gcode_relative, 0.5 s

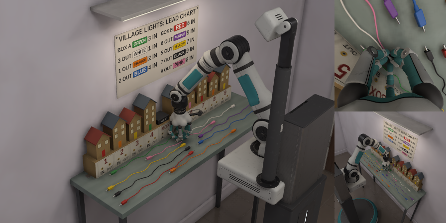R 539 -3 879, 0 -12 -99, 0 99 -12, 25, tips 0 -17 147, 14 -5 147, 10 13 147, -16 22 147, -14 -5 147. Base. Camera -800 1597 2229, 58 -64 -50, -74 -67 1

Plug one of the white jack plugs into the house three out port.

G91 G1 X-0.2 Y4.5 Z2.1 A0.0 B0.0 C0.0 S9.9
M100 (thumb) 0.0 1.3 0.0
M100 (index) 2.5 -0.9 -0.2
M100 (middle) 0.5 0.8 0.7
M100 (ring) 5.7 -7.5 0.9
M100 (little) -1.7 -0.3 -0.5
